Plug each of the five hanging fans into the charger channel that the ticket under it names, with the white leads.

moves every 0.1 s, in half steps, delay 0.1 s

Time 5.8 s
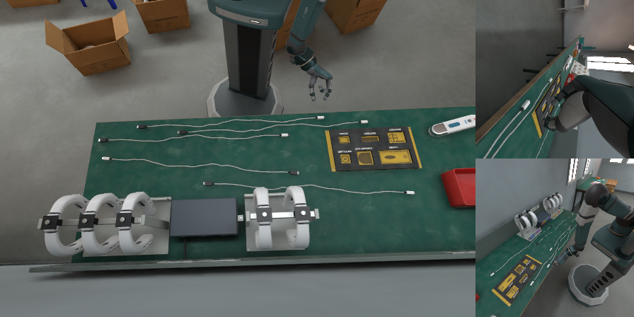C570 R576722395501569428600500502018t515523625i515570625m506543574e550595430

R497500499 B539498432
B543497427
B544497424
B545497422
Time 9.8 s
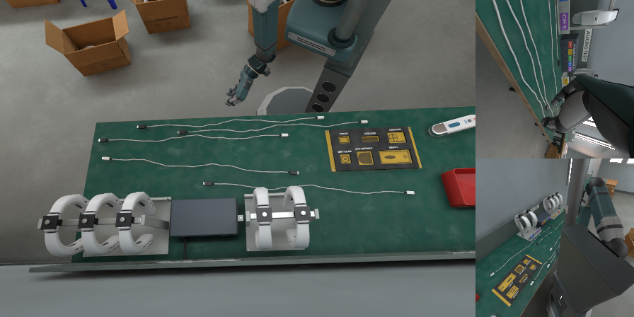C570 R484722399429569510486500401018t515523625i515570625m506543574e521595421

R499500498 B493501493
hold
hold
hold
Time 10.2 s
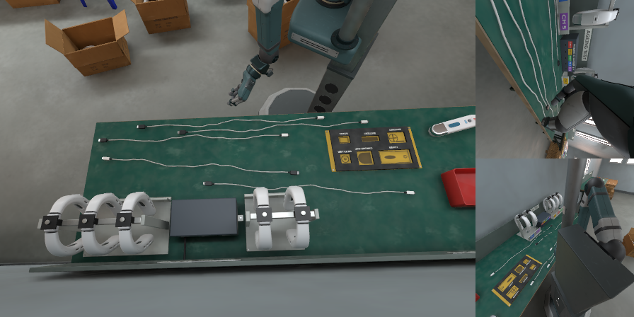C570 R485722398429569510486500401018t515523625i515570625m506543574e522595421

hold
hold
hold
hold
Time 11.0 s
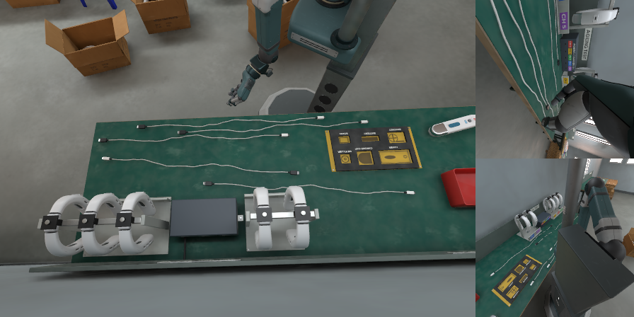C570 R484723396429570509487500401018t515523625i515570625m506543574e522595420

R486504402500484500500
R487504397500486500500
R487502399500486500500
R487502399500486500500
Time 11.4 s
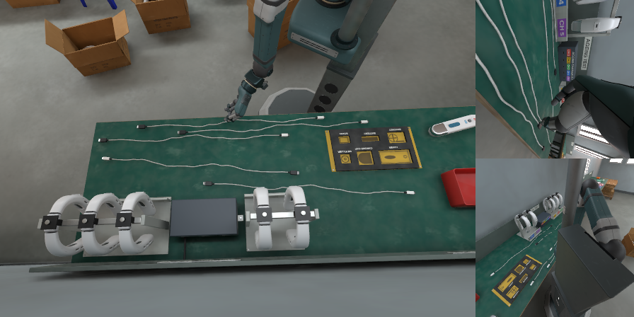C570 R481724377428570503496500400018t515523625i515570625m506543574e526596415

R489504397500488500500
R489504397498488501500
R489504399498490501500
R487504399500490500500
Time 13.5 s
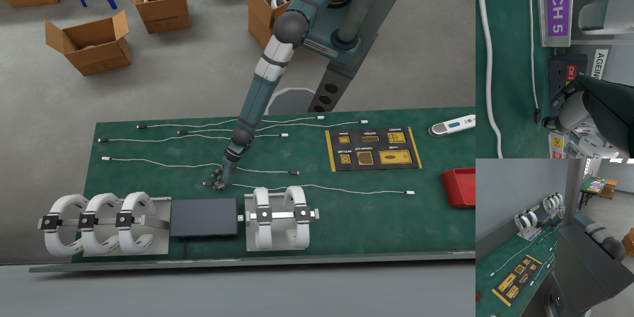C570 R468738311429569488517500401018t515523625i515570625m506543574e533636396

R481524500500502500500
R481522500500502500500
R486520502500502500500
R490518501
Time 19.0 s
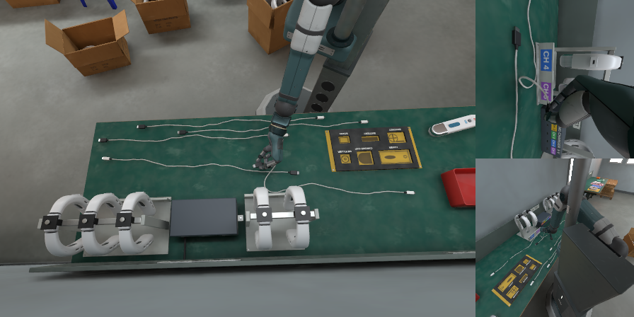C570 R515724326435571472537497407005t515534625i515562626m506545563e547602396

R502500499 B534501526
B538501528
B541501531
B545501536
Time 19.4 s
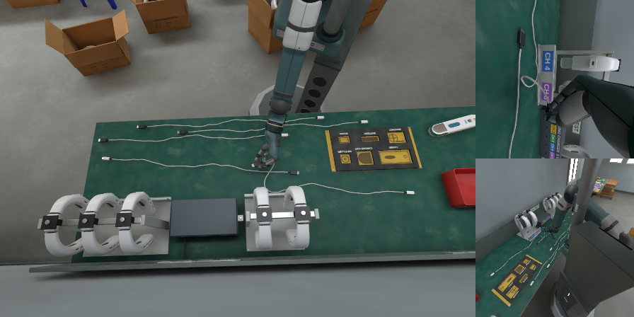C570 R513724327438571467545497411005t515534625i515562626m506545563e537602401

B549502539
B553502543
B556502544
B560503546
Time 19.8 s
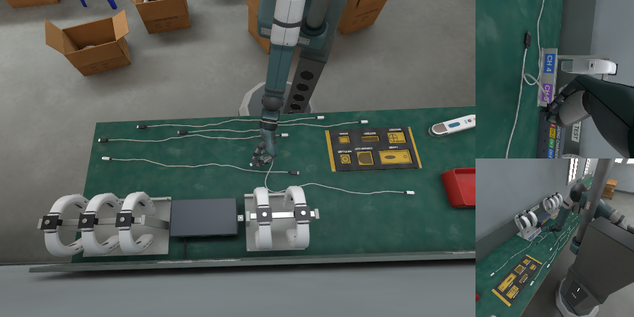C570 R510724329442571459555497417005t515534625i515562626m506545563e526602405

B562503550
B565503551
B567503552
B570504555
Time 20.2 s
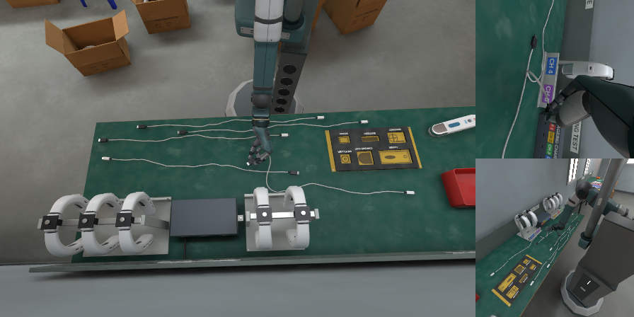C570 R507724330448571452566497424005t515534625i515562626m506545563e514602407

B571504557
R502500499 B573504557
B574504557
B576504560
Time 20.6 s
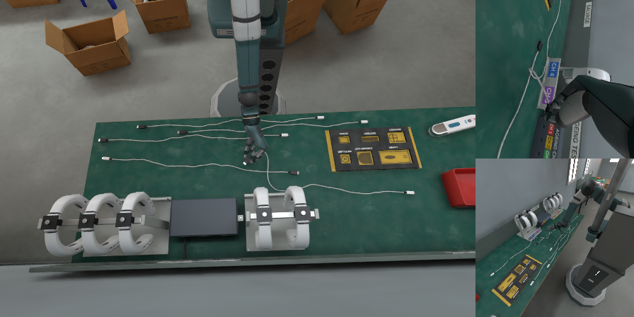C570 R503724331458571443579497438005t515534625i515562626m506545563e493602408

B577505560
B577505560
B577505560
B577505559
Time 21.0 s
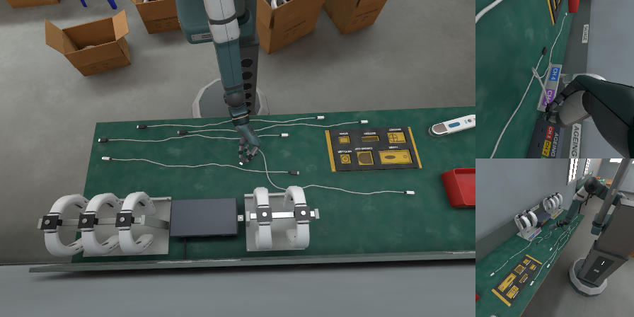C570 R498724332469571436589497454005t515534625i515562626m506545563e474602406

B577505559
B576504558
Rt500511497 B574504557
B574504558
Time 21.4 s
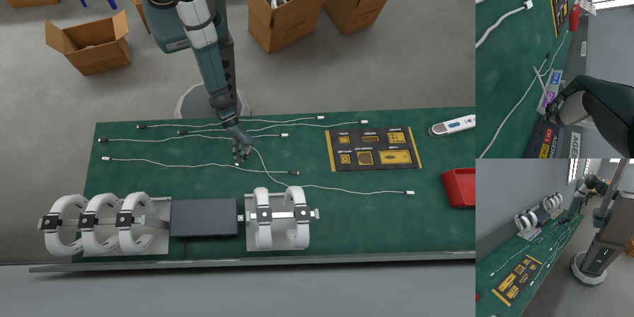C570 R494724331479571432595497468005t515534625i515562626m506545563e461602401

B572504557
B571504555
B568504553
B566504551
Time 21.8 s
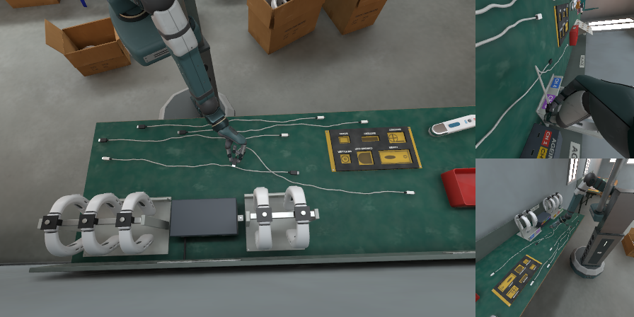C570 R489724330493571430599497487005t514534625i515562626m506545563e441602391

B563504548
B561503546
B558503542
B555503540
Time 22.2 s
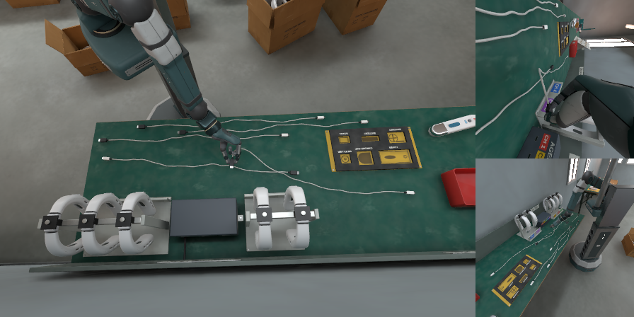C570 R486724329502571429600497500005t514534625i515562626m506545563e433602385

B551502537
B547502533
B543502531
B540501528
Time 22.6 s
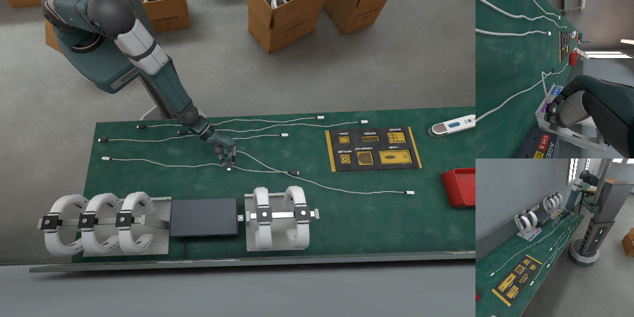C570 R484724327511571430599497512005t514534625i515562626m506545563e423602376

B535501523
B531501521
R500500500 B527501518
B523500513
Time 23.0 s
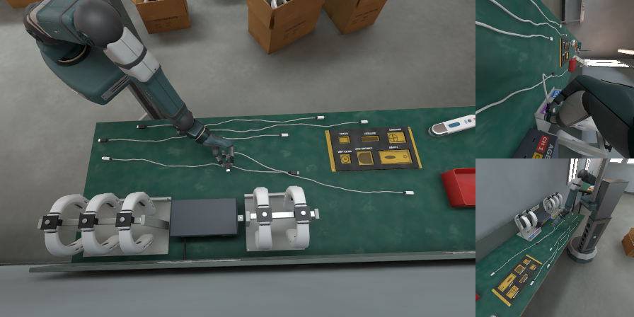C570 R482724326517571431598497522005t514534625i515562626m506545563e417602368

R497498499 B518500510
B513500508
B508500506
hold
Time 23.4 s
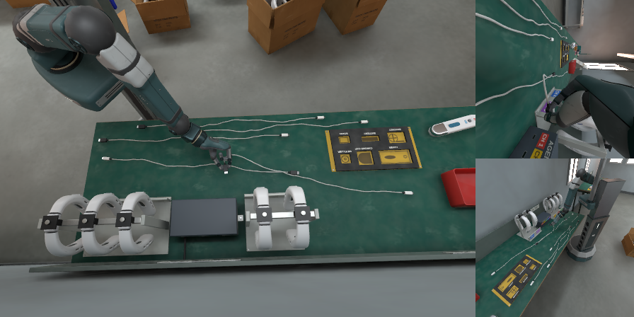C570 R480723323519571432597497524005t514534625i515562626m506545563e414602365

hold
hold
B500500500
hold
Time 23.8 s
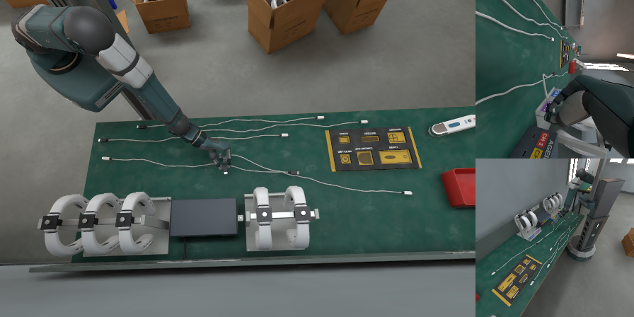C570 R480723323519571432597497525005t514534625i515562626m506545563e414602364

hold
hold
hold
hold
hold
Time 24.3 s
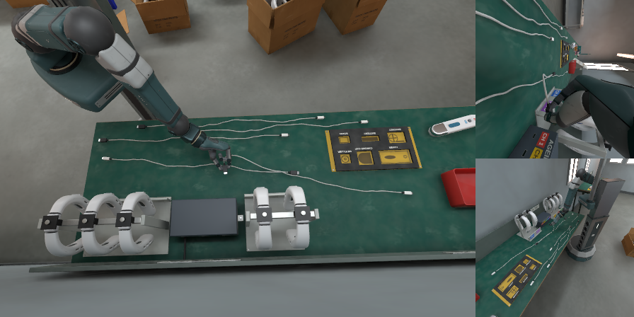C570 R480723323519571432597497525005t514534625i515562626m506545563e414602364

R509512470504508501500
R518524442511514501500
R514534439509512501500
R509538453504508501500t502513496i502488496
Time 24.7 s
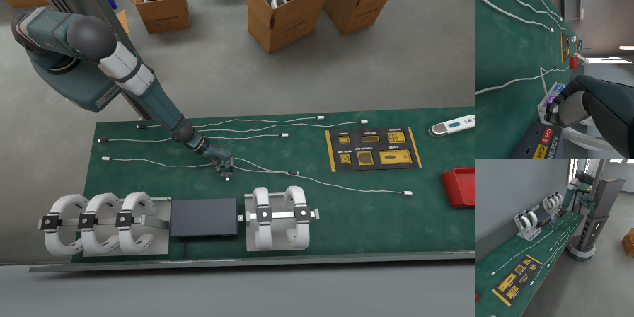C570 R482727315515574434598497518005t514534625i515562626m506545563e414606361

R503538463500506500500t502515495i502486495
R501536468500504500500t502513496i502488496
R501530470500504500500t502511496i502490497
R501520475500504500500t502511497
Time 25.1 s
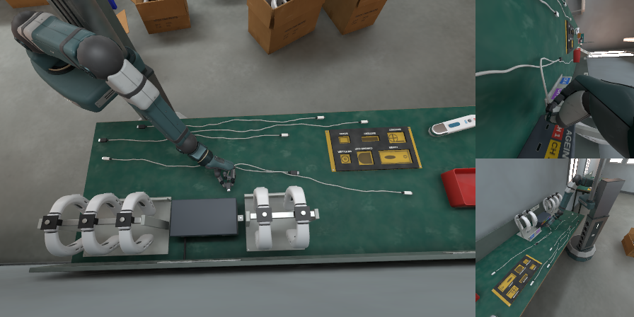C570 R483735307511574434599497514004t515534625i515562626m506545563e415615357

R500510479
R499506484500502500500i501490497
R501502489
hold
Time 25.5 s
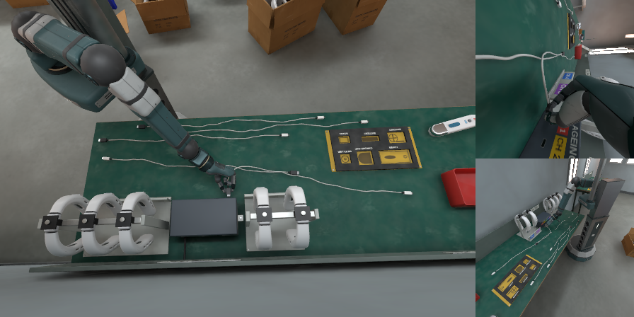C570 R483737303510574434599497512005t515534625i516562626m506545563e414619355

hold
hold
R499498496
R500498494498500501500
R500496492
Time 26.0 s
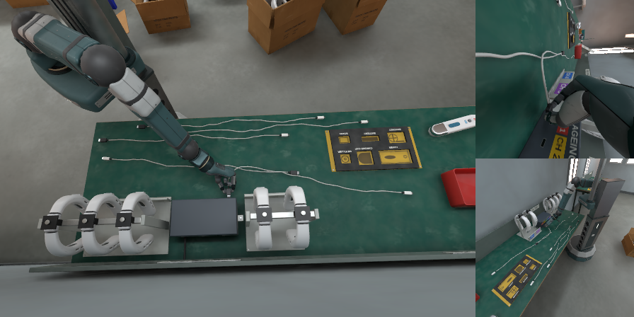C570 R483737302510574434599498512005t515534625i515562626m506545563e414619354

R499498490
R500498492
R500500494497500499500
R500500494
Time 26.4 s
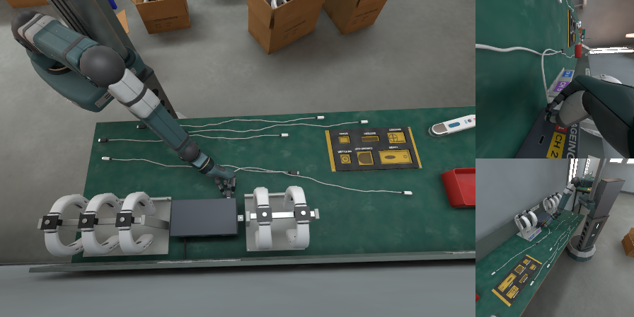C570 R483737301510574433599498512005t515534625i515562626m506545563e414619354

R500500494
R500498494
R500500494
R498500494500500500500t501512496i502489497
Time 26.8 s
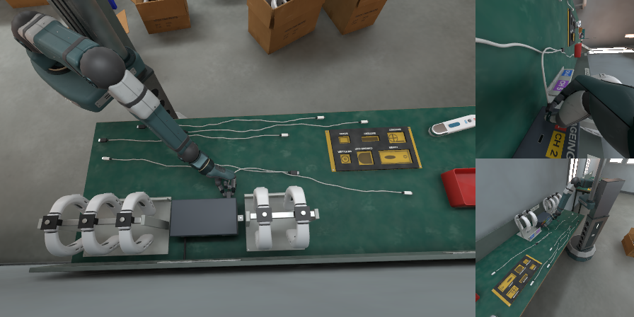C570 R483737299510573432599498512005t515534625i515562626m506545563e414620353

R499500496t501514495i502487496
Rt501516494i502485495
Rt501517494i502483494
Rt502522491i504478491
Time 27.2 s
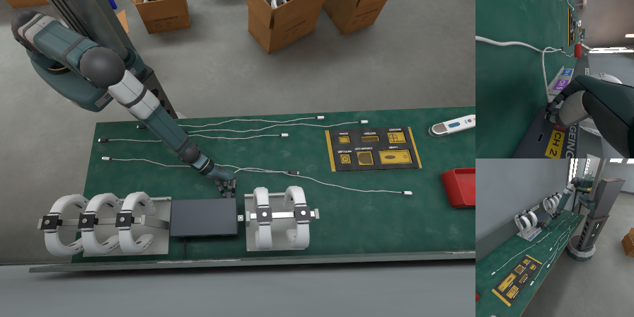C570 R483737299510573432599498512004t516535624i515562626m506545563e414620353

R499502496t503533484i506467484m500500501
R500504492t504537481i507463481
R501504489500502500500i506463480
R500504487m500500499
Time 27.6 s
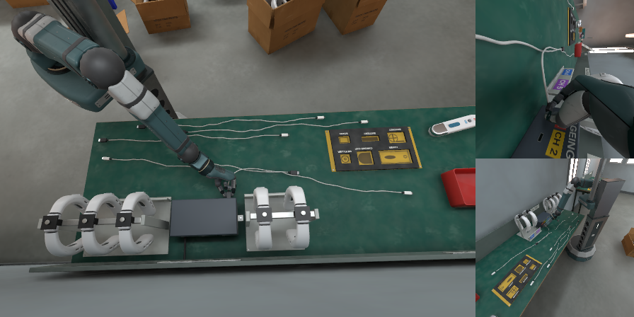C570 R483737299510573432599498512003t516536624i517561626m506545563e414620353

R502504485
R502504485
R501502483500502500500
R500502481
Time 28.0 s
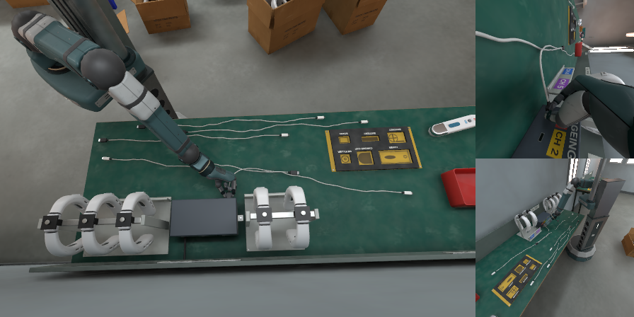C570 R483737298509573432599498511002t517536624i515562626m506545563e413621353

R500502481504502505500
R501502483507502508500
R501504489501502502500
R500504492493500492500
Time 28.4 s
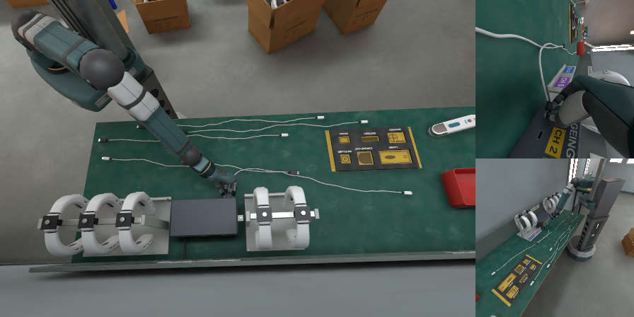C570 R483737297506575434599501510002t518536624i515562626m506545563e413621352

R498504492490500488500
R500504492492500488500
R499504490499502496500
R501502489504502505500
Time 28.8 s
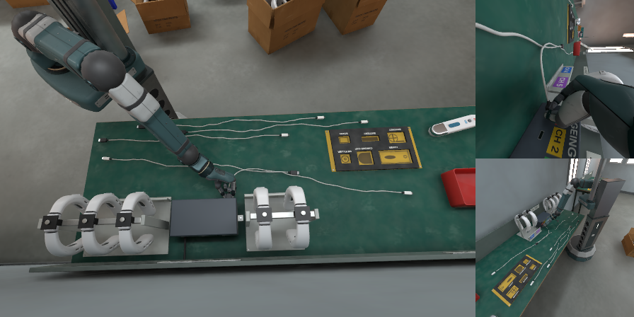C570 R483737297511571430599495511002t517536624i515562626m506545563e413622352

R501502489504500507500
hold
hold
R501502496
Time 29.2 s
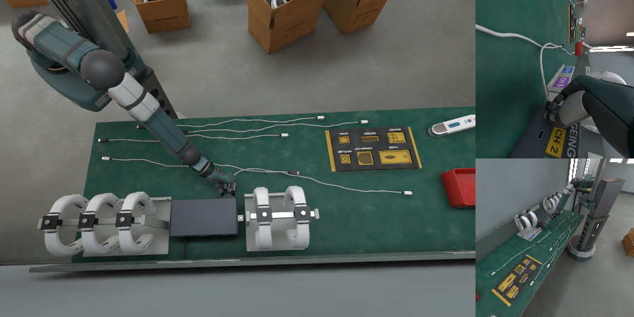C570 R483737297509573432599498511002t518536624i515562626m506545563e413621352

R500502500
R499502503
R500502506500500500500
hold
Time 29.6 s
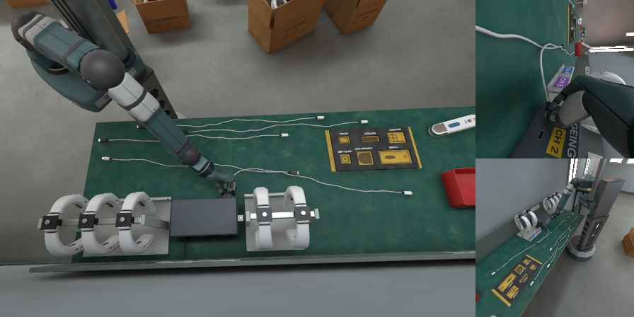C570 R483737297509573432599498511002t517536624i515562626m506545563e413621353

Rt504533484i507465482
R499500504500500500500t505534483i508464481
Rt505536482i508462480
Rt505536481
R501500502
Rt504528487i506471486
R498500501t501510497i502489497
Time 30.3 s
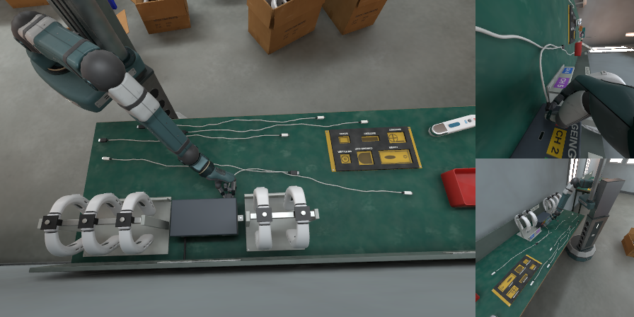C570 R483737297509573432599498511003t517536624i515562626m506545562e413621353

Rt500499500i500501500
Rt500497500i500503500
Rt500495500i500504500
Rt500491500i500507499m500499505
Rt499492500i500505499
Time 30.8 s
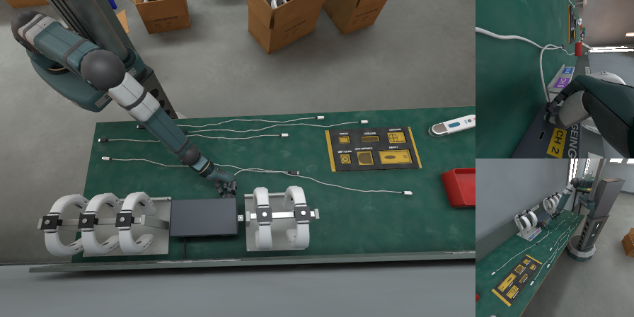C570 R483738297509573432599498511009t516531624i515566626m506545563e413621353

Rt499495500i500501499m500498508
R501496502t499499500m500500506
R499484511i500498500m500500506
R497470524500498500500m500500502
